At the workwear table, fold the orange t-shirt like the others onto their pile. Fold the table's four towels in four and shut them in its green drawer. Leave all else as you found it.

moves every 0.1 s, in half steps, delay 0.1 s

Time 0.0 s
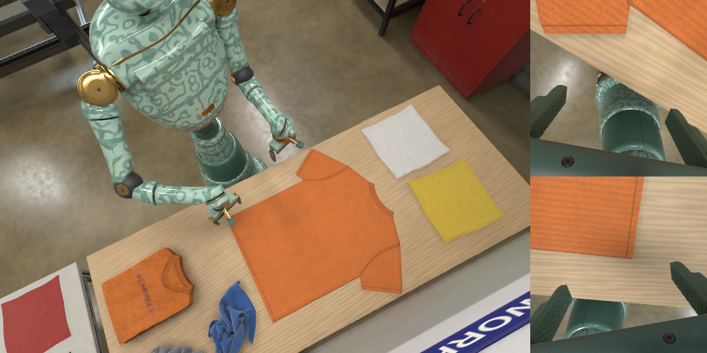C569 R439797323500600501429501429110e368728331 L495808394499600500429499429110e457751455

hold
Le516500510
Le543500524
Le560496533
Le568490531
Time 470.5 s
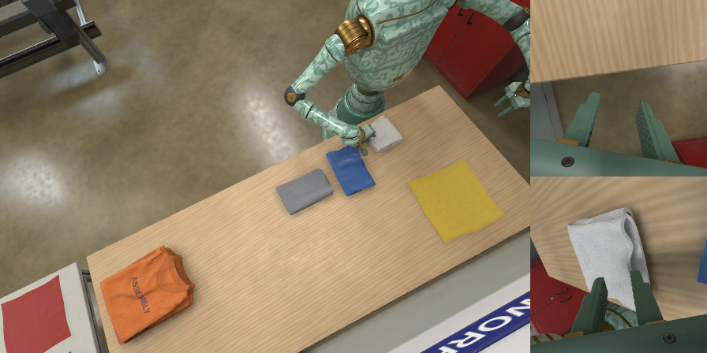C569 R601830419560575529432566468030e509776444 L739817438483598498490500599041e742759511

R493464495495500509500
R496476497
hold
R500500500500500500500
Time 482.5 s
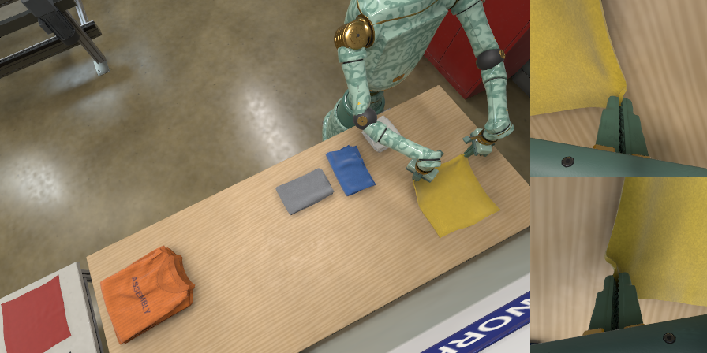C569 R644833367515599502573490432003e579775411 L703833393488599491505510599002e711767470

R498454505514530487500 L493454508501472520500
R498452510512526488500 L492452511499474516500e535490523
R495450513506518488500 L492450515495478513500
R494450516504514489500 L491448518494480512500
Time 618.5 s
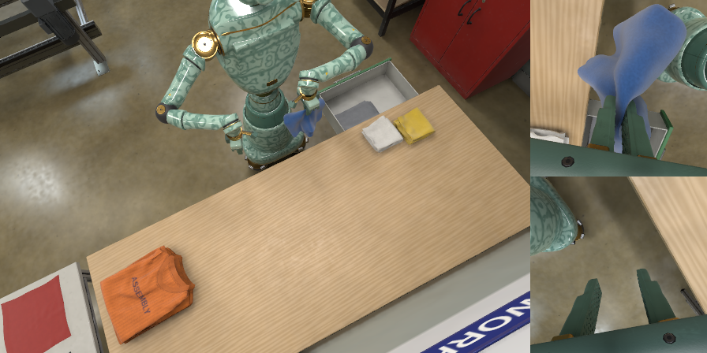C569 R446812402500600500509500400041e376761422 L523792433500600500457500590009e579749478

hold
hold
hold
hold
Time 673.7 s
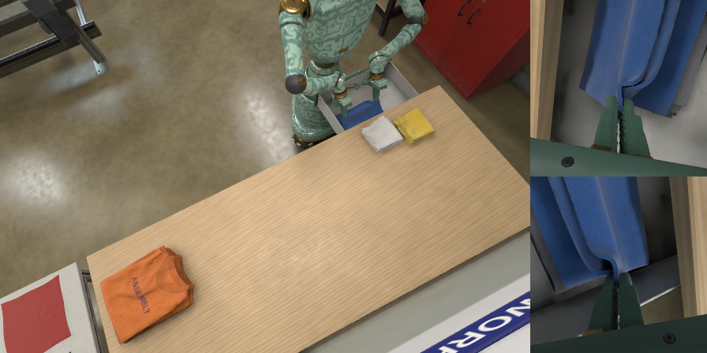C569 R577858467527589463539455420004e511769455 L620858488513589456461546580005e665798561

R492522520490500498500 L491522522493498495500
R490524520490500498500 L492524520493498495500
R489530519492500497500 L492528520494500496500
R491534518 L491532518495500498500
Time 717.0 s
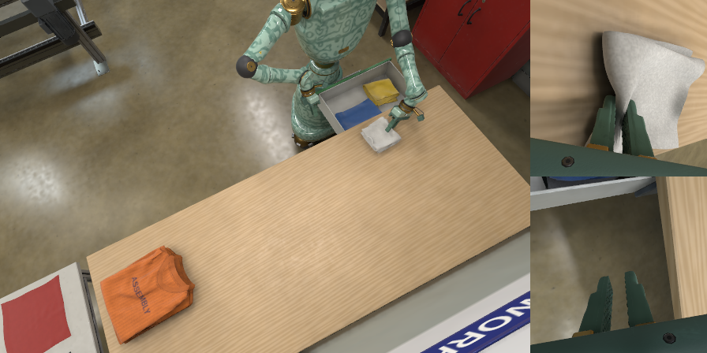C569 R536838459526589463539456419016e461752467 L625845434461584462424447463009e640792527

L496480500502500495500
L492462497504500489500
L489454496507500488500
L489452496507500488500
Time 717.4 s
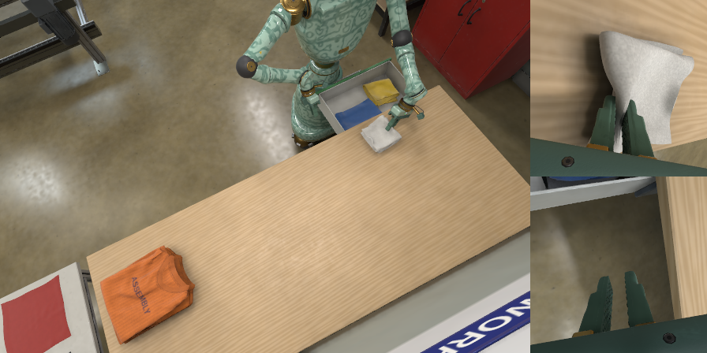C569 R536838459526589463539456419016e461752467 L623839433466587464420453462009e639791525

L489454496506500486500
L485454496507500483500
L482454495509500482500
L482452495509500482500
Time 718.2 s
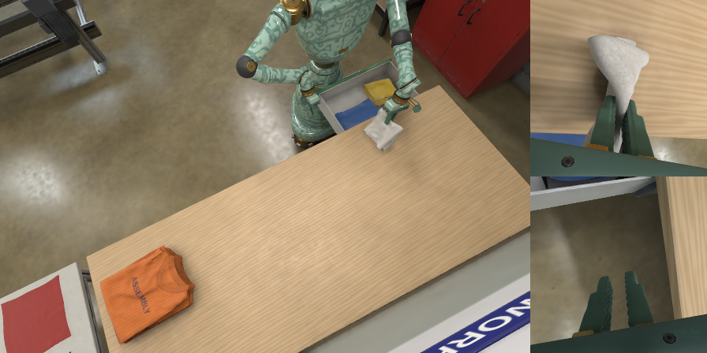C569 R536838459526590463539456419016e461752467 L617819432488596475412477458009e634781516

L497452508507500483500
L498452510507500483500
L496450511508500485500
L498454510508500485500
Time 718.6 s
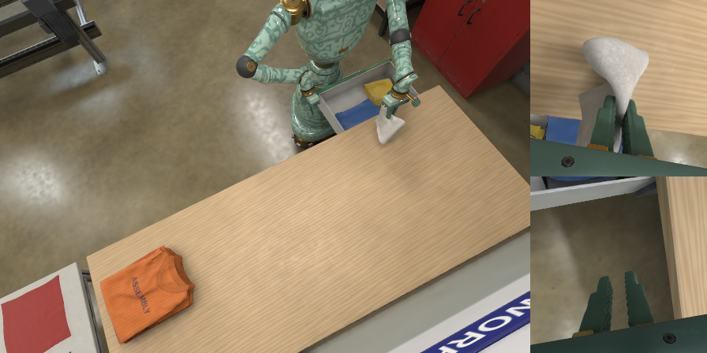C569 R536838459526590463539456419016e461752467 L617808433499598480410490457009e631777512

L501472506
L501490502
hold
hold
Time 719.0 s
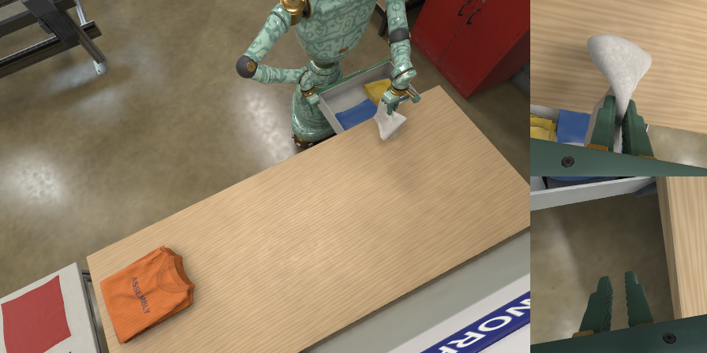C569 R536838459526590463539456419016e461752467 L617805434502598482410494457009e629775511

hold
L499498503501500497500
L503498512
L513496531503498496500e516520515
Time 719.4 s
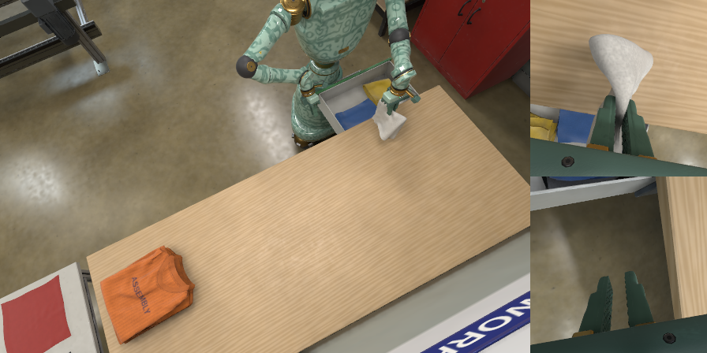C569 R536838459526590464539456419016e461752467 L617804435503598482410495457009e629776511

L523496547502496495500e531528523
L525494552504496494500e536526525
L523494553504496494500e543518524
L522496554505496493500e553508523
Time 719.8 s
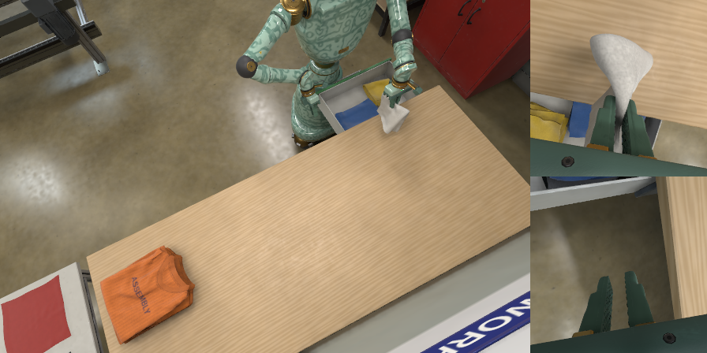C569 R536838459526590464539456419016e461752467 L622803445507598483411499454009e637782517

L523496553506496495500e566494521
L523494553506496495500e577482521
L524494555505496496500e582472523
L524496555505496496500e578464524
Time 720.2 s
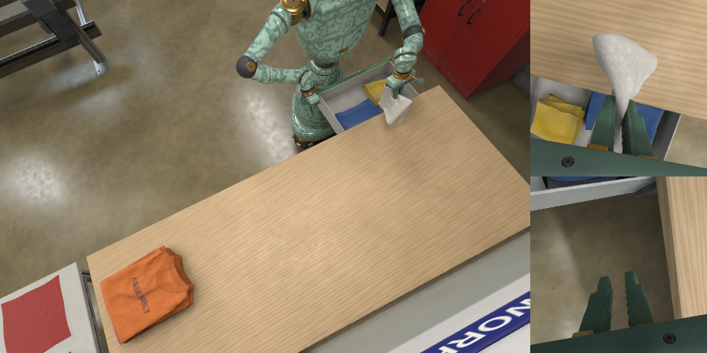C569 R536838459526590464539456419016e461752467 L626802457512598485412503452009e653779522

L524498555505494497500e575462526
L526502558502488499500e573466531
L527508560501484502500e571468541
L527510560500482504500e564468545
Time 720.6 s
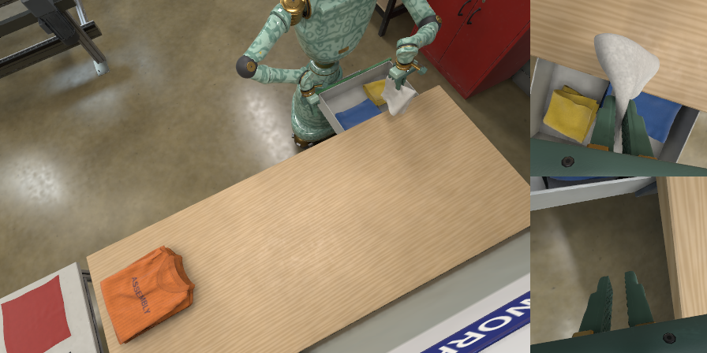C569 R536838459526590464539456419016e461752467 L632803469514598486416504446009e668772529

L527508560497482504500
L525508561497482504500
L525508561499482503500
L524508559499482503500
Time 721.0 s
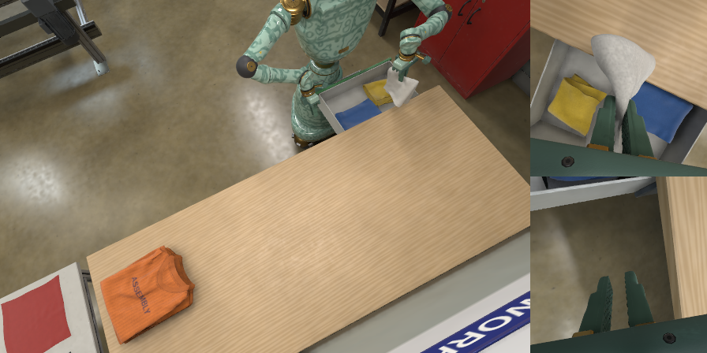C569 R536838459526590464539456419016e461752467 L637805481514598485424501436009e678770540

L524510559497482504500
L527510560497482504500
L523510551497480504500e523508556
L513516531496476506500
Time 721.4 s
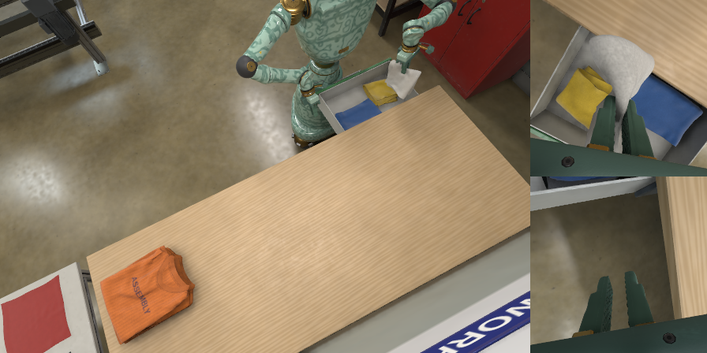C569 R536838459526589463539456419016e461752467 L643807494513598484433497426009e684771553

L506522517496470506500
L503522512495468507500
L504522513495470507500
L504522513495470507500
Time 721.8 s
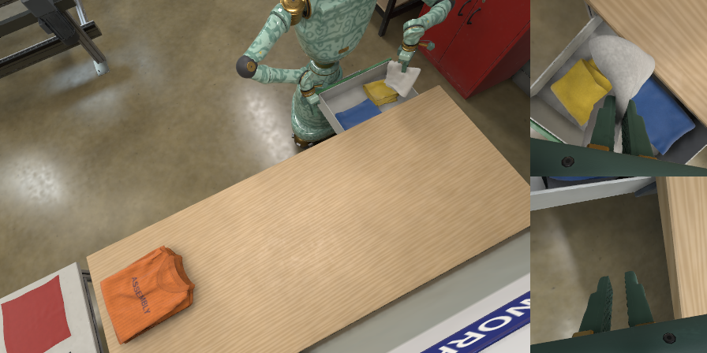C569 R536838459526590464539456419016e461752467 L644812497511598484451492413009e685773558

L504522513495470507500
L504522513495470507500
L503520512495470507500
L503520512493468508500
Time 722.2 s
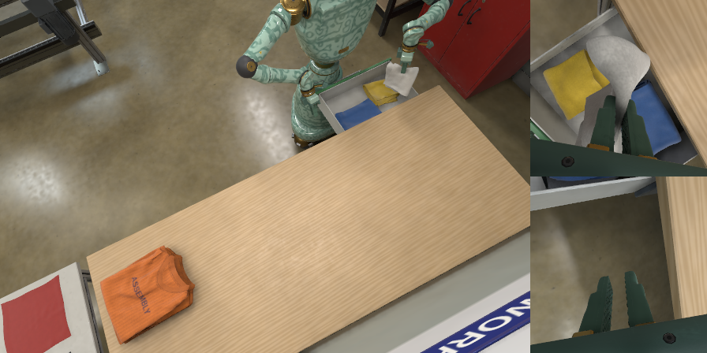C569 R536838459526590463539456419016e461752467 L645817499510598483472486405009e685775564

L506522508495470507500e494518525
L507524497496472506500e492520515
L507524488495472504500
L506524486495472504500
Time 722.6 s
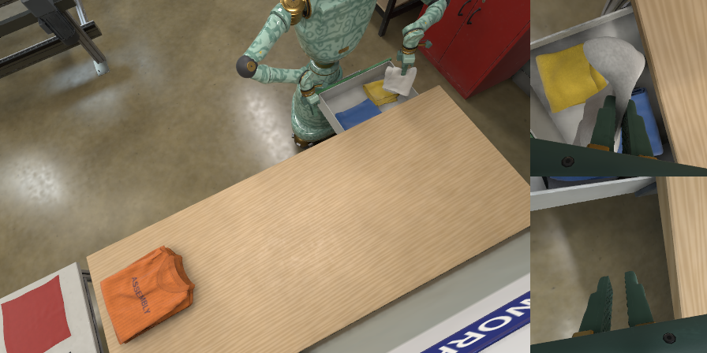C569 R536838459526590463539456419016e461752467 L646822499509598481494482402009e684779567

L509524487495474504500
L509524487495474504500
L507522481495474504500e465550506
L507520481495474504500e427592515
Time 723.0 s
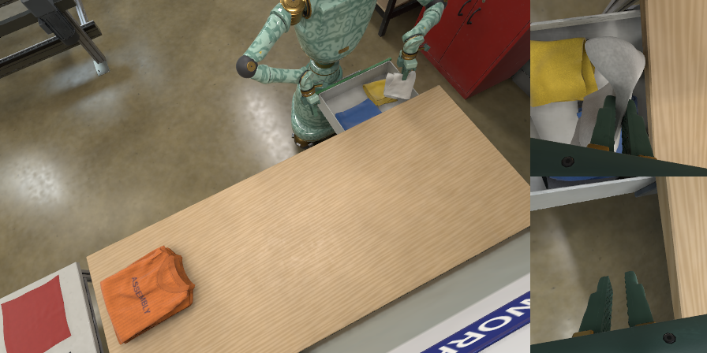C569 R536838459526590463539456419016e461752467 L648827495509598480513479403009e680785568

L509524487495474504500e413594518
L512526488495472504500e419574512
L508520489496476502500e442546504
L505510496e471520501
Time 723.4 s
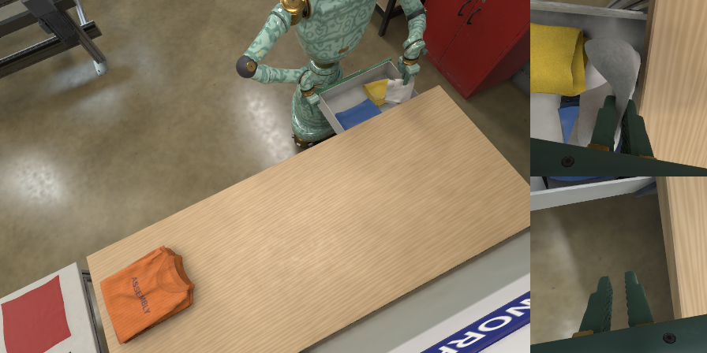C569 R536838459526590463539456419016e461752467 L650833493509597480532478408009e664801570

hold
hold
hold
hold
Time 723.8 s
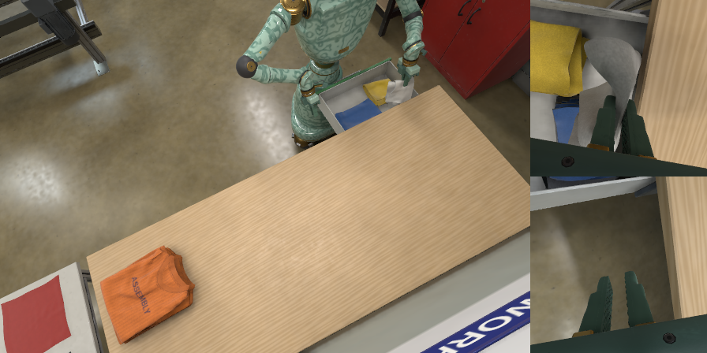C569 R536838459526589463539456419016e461752467 L650833493510597480532477408009e663801570

hold
hold
hold
hold
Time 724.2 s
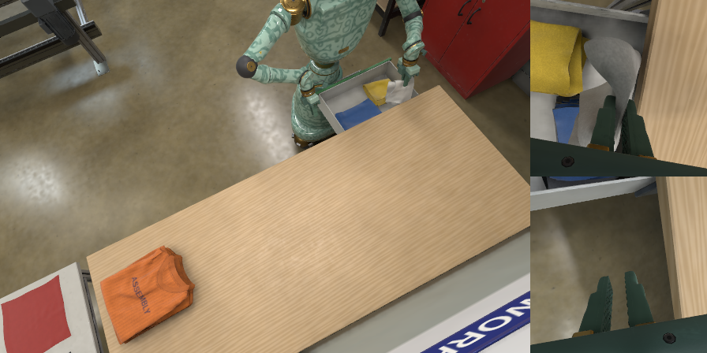C569 R536838459526589463539456419016e461752467 L650833493510597480532477408009e663801570

hold
hold
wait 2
L497508504
L496518506
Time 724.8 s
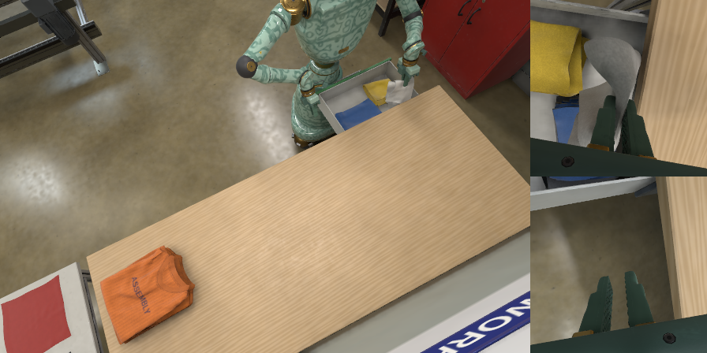C569 R536838459526590463539456419016e461752467 L650833492510597480532477408009e663801571

L497522508
L497522508
L495522507
L495522507
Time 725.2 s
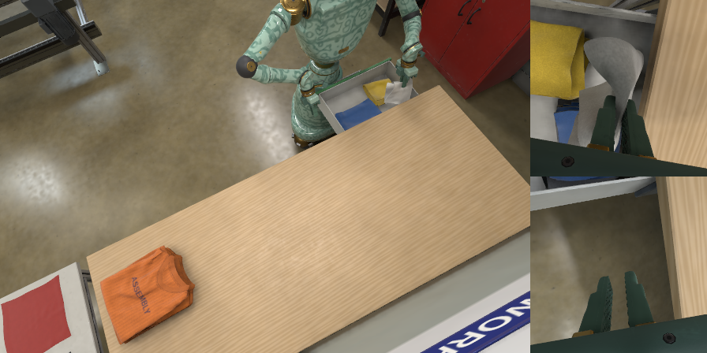C569 R536838459526590463539456419016e461752467 L650838494510597480532477408009e662802573

L494520512
L494516516
L493514517e487508520
L491516518e480512519
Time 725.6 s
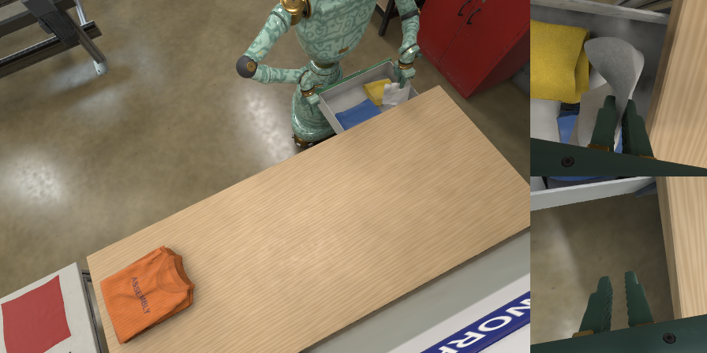C569 R536838459526590463539456419016e461752467 L648842497510597480532477408009e660804577

L490516516e478514519
L492514515e480512519
L493512517e480510519
L492510520501498502500e478510519
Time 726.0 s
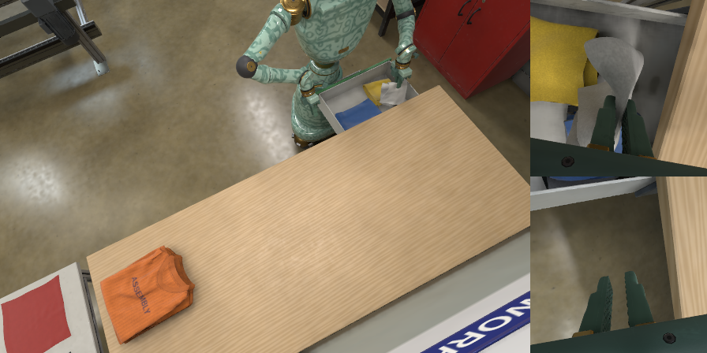C569 R536838459526590464539456419016e461752467 L646846500510597480532477408009e656806581

L492508520e478510519
L489508519e478510519
L490510520e478508519
L490510520502498499500e477508518
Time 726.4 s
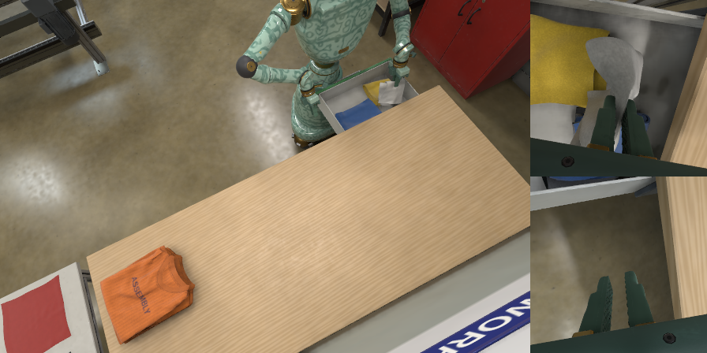C569 R536838459526590464539456419016e461752467 L644848504509598480533478408009e651808586

L492508520e477508518
L491508518503500501500e477506518
L491510518e477506518
L492512520e478506519
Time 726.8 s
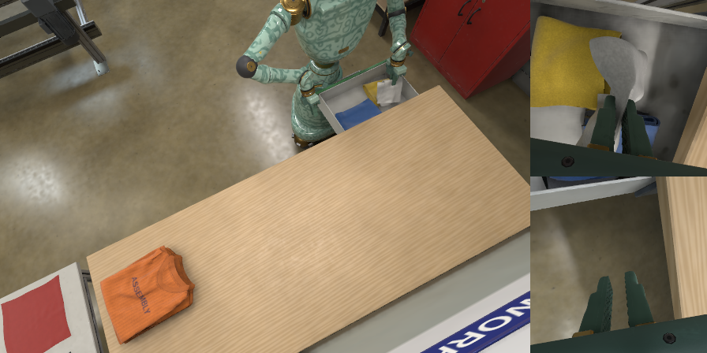C569 R536838459526589463539456419016e461752467 L642850508509598481533479408009e647809590

L492512520501498502500e478506519
L491512518e480504519
L491512518e486502518
L491512518
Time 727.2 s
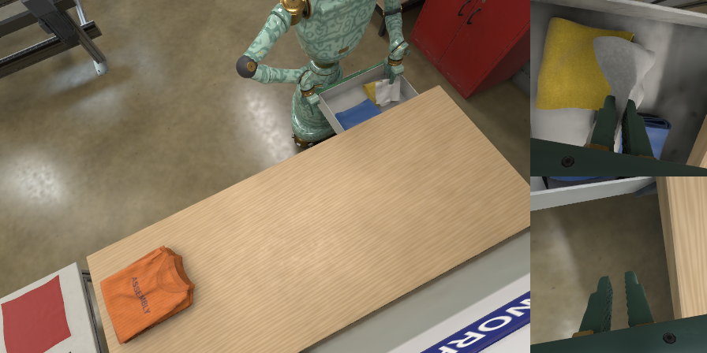C569 R536838459526590463539456419016e461752467 L641853512509598482533480408009e643810594

L492512520503500501500
L491512518
L494508512
hold
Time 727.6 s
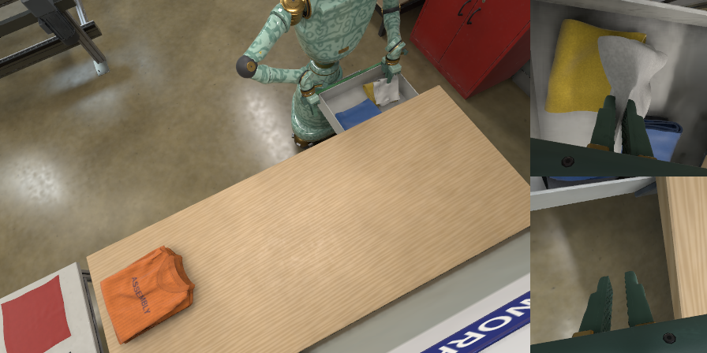C569 R536838459526589463539456419016e461752467 L639855516508598483533481408009e642810597

hold
hold
L497506508
L492514515
L490518520503498501500
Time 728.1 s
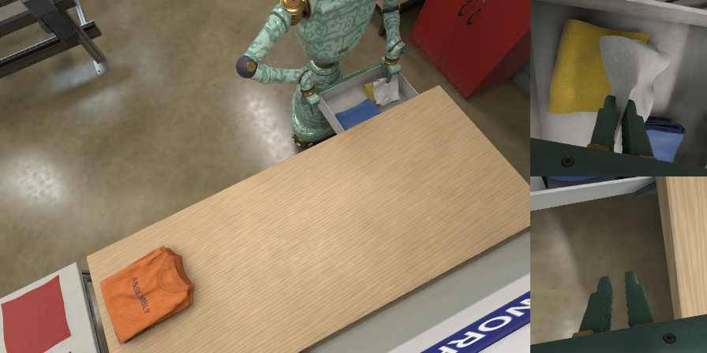C569 R536838459526590463539456419016e461752467 L638857517508598483533481408009e642809599

L490518520
L492518520
L491518518501500502500
L493518517
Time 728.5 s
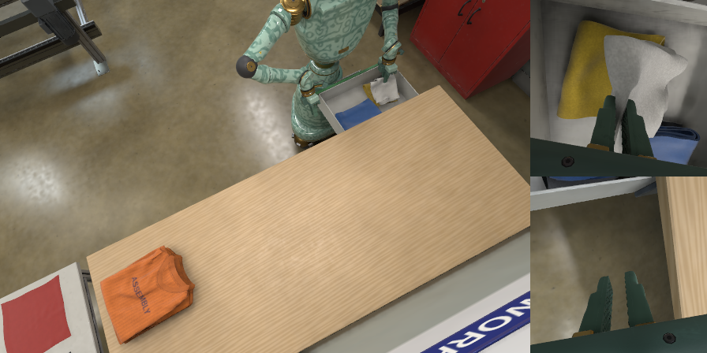C569 R536838459526589463539456419016e461752467 L636861521508598484533482407009e642808602

L492518515
L493516512
L493516512
L495516513
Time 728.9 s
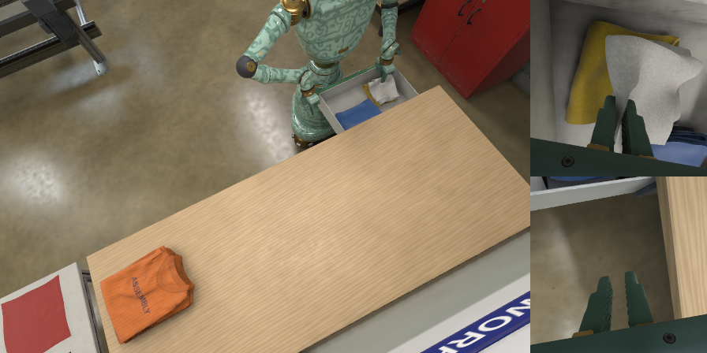C569 R536838459526589463539456419016e461752467 L635865524508598484533482407009e641808605

L495516513
L497510508
hold
hold
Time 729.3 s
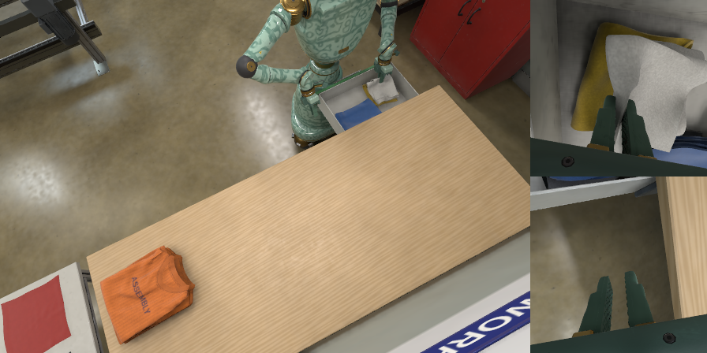C569 R536838459526589463539456419016e461752467 L634867526508598484533482407009e641807606

L498498501503500501507
hold
L500500500500500500510
L501500502500500500504
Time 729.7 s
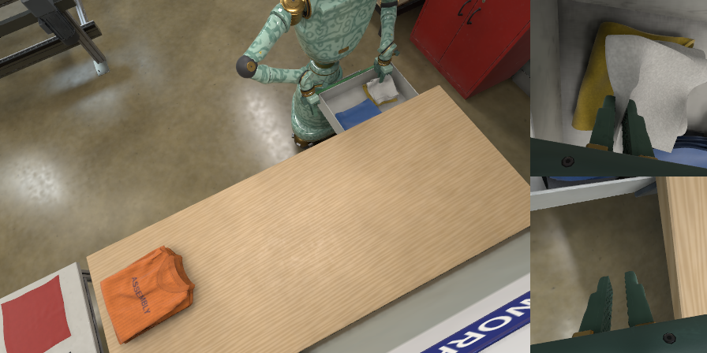C569 R536838459526589463539456419016e461752467 L634867526507599485533483407020e641807606

L499500503500500500500
hold
L500500500500500500507
hold
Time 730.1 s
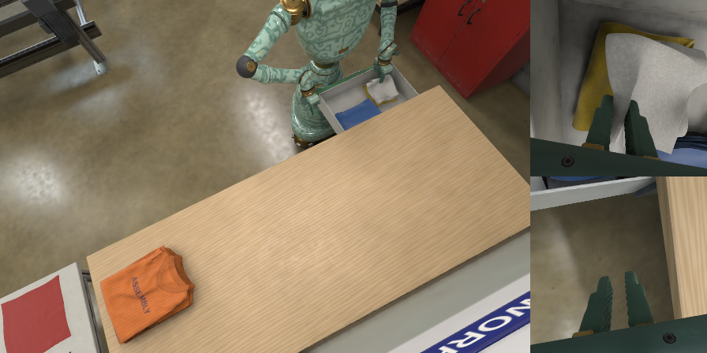C569 R536838459526589463539456419016e461752467 L634867526508598484533483407014e641807606

hold
L499498503
hold
hold
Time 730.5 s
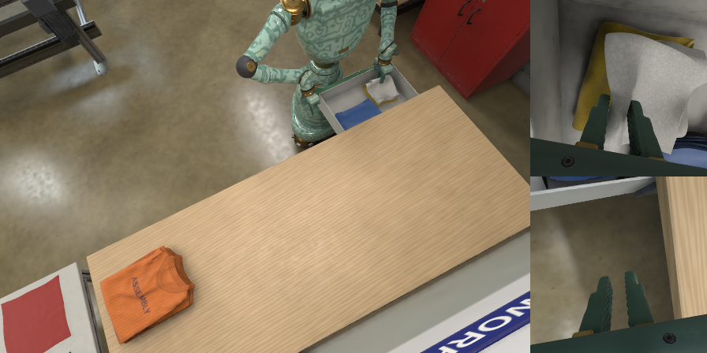C569 R536838459526589463539456419016e461752467 L634867527508599485533483407021e641807607

L500500500
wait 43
L500500500500500500507
hold
hold
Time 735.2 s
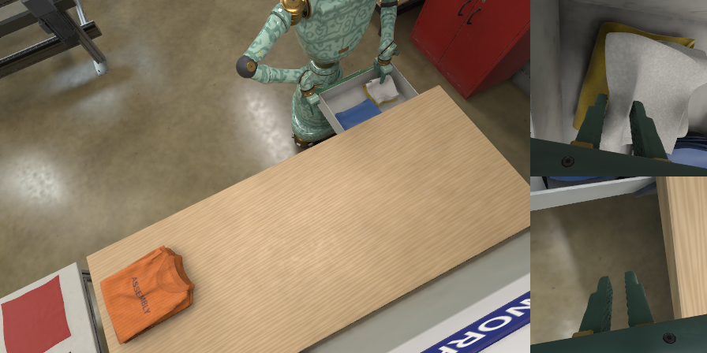C569 R536838459526589463539456419016e461752467 L634867527508599485533483407028e641807606

L498498501
L499498503
L497496508
L494492512e505492511
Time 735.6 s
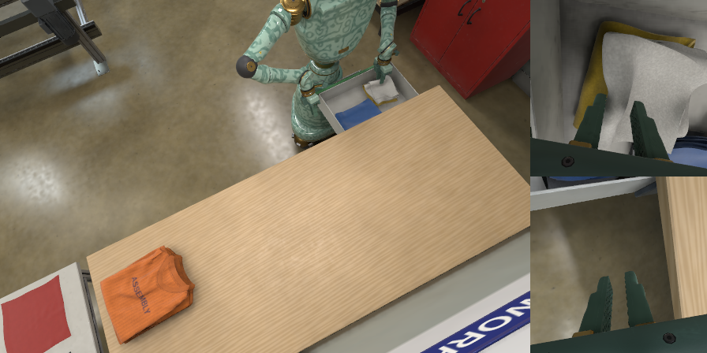C569 R536838459526590463539456419016e461752467 L633867527508599485533483407028e641807607

L494490514e505492511
L494488514
L494480512e483500515
L496468506497500499500e468502516
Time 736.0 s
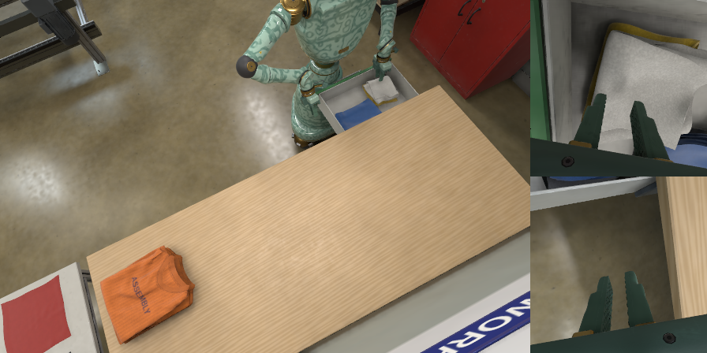C569 R536838459526590464539456419016e461752467 L632864530507598484533483407028e640806610

L497464504e473502513
L499464503497500499500
L504464494497500499500e478506500
L508466485496500497500e464514491
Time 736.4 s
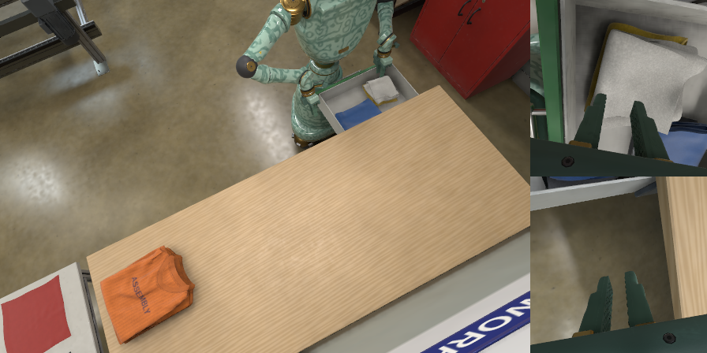C569 R536838459526589463539456419016e461752467 L632856530508598482533480408028e635806612

L510468480496500497500e472514483
L511468477496500497500e486510480
L511468477496498497500e494510478
L510470480496498497500
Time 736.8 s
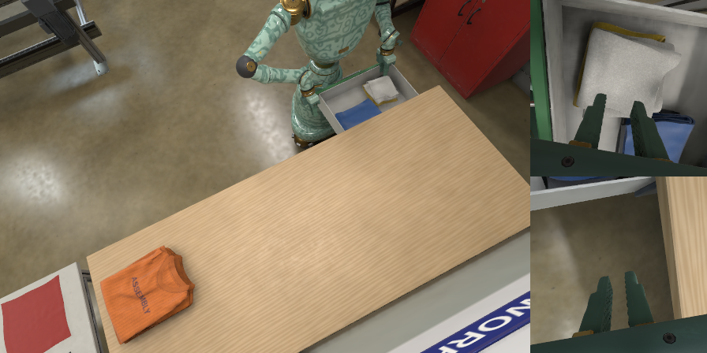C569 R536838459526589463539456419016e461752467 L634849525510597479533477408028e631809608

L507480488
hold
L500498500
hold
L499500503500502500492
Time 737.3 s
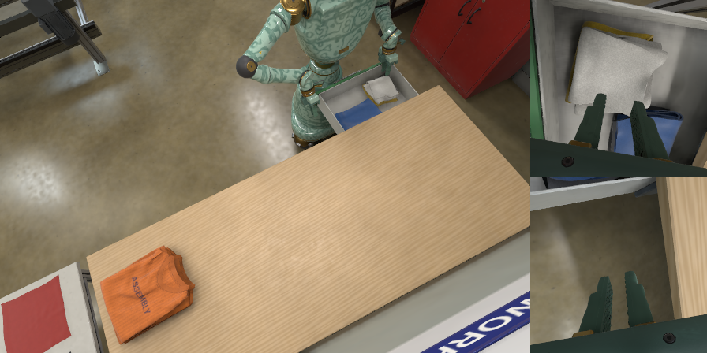C569 R536838459526589463539456419016e461752467 L635847524511597479533476409028e630810606

L494504520503506501500
L489506541505510502493
L487508551507512501500
L486510553507512501494
